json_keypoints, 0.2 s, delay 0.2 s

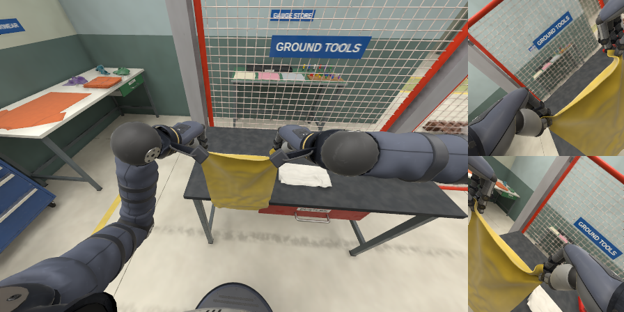R 475 -96 1210, 31 9 -94, 91 26 33, 0, tips 16 43 125, 21 54 127, 8 49 126, -13 47 122, -27 49 109. L 472 133 1209, 32 -8 -95, -92 22 -33, 0, tips 14 -43 124, 22 -50 126, 4 -47 125, -12 -47 121, -28 -49 109. Base. Head 5 45. Camera 131 7 1530, 70 6 -71, 9 -100 0
{"right": {"points": [437.7, -106.9, 1323.4, 466.3, -98.3, 1206.7, 484.5, -93.1, 1213.3], "thumb": [16.4, 43.0, 124.9], "index": [21.1, 54.4, 126.6], "middle": [7.9, 49.5, 126.5], "ring": [-12.8, 46.9, 121.9], "little": [-27.5, 49.0, 108.7]}, "left": {"points": [433.5, 142.6, 1322.5, 462.4, 135.5, 1205.8, 480.8, 131.0, 1212.4], "thumb": [14.4, -43.1, 123.7], "index": [22.2, -50.0, 125.6], "middle": [3.6, -46.9, 125.1], "ring": [-12.3, -46.8, 121.4], "little": [-28.0, -48.5, 109.4]}, "base": [0.0, 0.0, 0.000], "head": [0.086, 0.786]}

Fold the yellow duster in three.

{"right": {"points": [437.5, -107.3, 1310.1, 466.1, -98.7, 1193.4, 484.3, -93.5, 1200.0], "thumb": [19.8, 78.9, 105.1], "index": [19.3, 32.0, 116.1], "middle": [4.7, 37.3, 119.4], "ring": [-12.8, 47.7, 122.0], "little": [-27.6, 49.5, 109.2]}, "left": {"points": [433.6, 142.5, 1310.4, 462.4, 135.4, 1193.7, 481.1, 131.0, 1200.3], "thumb": [19.8, -76.4, 105.6], "index": [18.1, -28.1, 114.8], "middle": [5.0, -37.6, 120.3], "little": [-27.9, -48.5, 109.4]}}
